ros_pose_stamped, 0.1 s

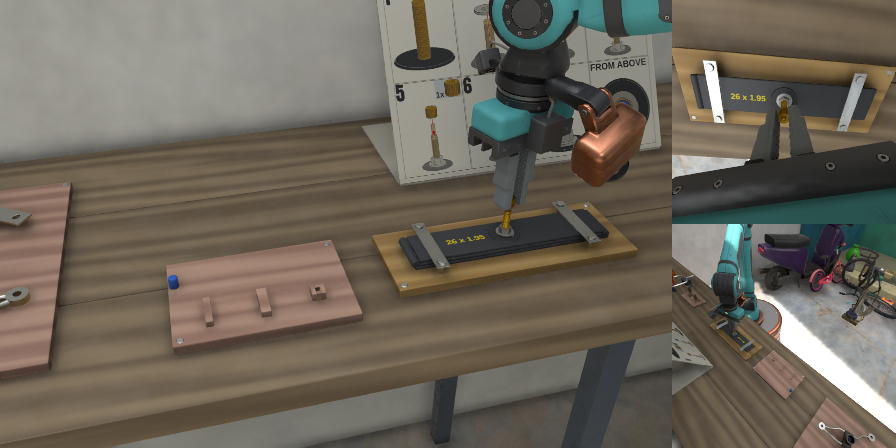R 561 185 80, 0 0 -100, -10 -99 0, 12. Camera 151 756 504, 65 -50 -57, -61 -79 -1
pose: {position: {x: 0.5607, y: 0.1853, z: 0.0796}, orientation: {x: -0.999, y: 0.051, z: -0.001, w: 0.001}}
gripper: {position: 0.0121}

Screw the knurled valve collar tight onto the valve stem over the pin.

pose: {position: {x: 0.5606, y: 0.1856, z: 0.0719}, orientation: {x: -0.999, y: 0.051, z: -0.001, w: 0.001}}
gripper: {position: 0.0085}
